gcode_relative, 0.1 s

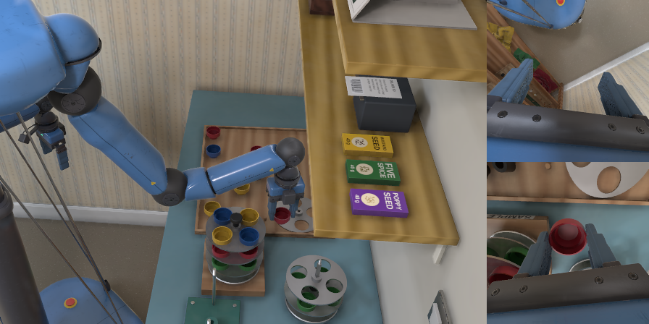R 497 -485 966, 0 0 -100, 85 -53 -1, 50. L 181 207 906, 1 0 -100, 0 100 0, 94. Base. Camera -373 -1149 2085, 55 52 -65, 71 -70 5

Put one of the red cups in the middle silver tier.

T1 G91 G1 X1.1 Y-23.4 Z4.5 A0.0 B0.0 C0.0 S42.0
